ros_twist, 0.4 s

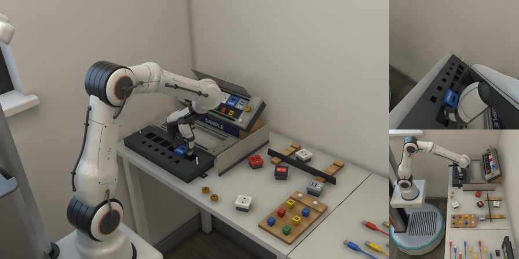R 535 181 58, 0 0 -100, 0 100 0, 32, tips 21 29 177, 21 104 179, 9 61 102, -14 58 86, -31 56 79. Base. Camera -303 -835 929, 57 64 -52, 71 -70 -8

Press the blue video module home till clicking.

twist: {linear: {x: 0.002, y: 0.081, z: 0.061}, angular: {x: 0.40, y: -0.03, z: 0.00}}
gripper: {position: 0.032}
thumb: {thumb_x: 0.000, thumb_y: 0.000, thumb_z: 0.000}
index: {index_x: 0.000, index_y: -0.003, index_z: 0.000}
middle: {middle_x: 0.000, middle_y: 0.001, middle_z: 0.002}
ring: {ring_x: 0.001, ring_y: -0.005, ring_z: 0.018}
little: {little_x: 0.000, little_y: 0.003, little_z: 0.008}
cmd_vel: {linear: {x: 0.000, y: 0.000}, angular: {z: 0.000}}
